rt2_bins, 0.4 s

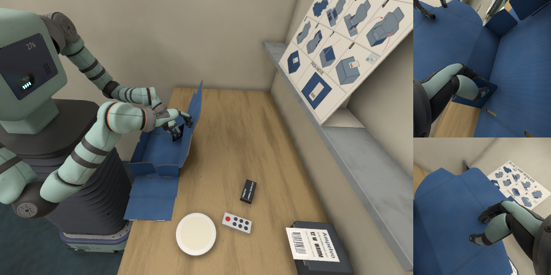R 538 -75 1008, 40 24 -88, 76 45 47, 37, tips 13 15 105, 17 63 105, 3 65 106. L 481 76 833, 27 -2 -96, -73 64 -22, 0, tips 14 -38 102, 17 -47 105, 4 -48 104. Base. Camera 619 -539 1405, 1 73 -68, 100 2 3

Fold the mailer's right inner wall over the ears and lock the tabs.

0 97 116 127 129 125 134 120 128 126 128 128 131 128 128 130 128 128 128 128 128 128 128 255 128 128 128 128 128 128 128 128 128 128 128 128
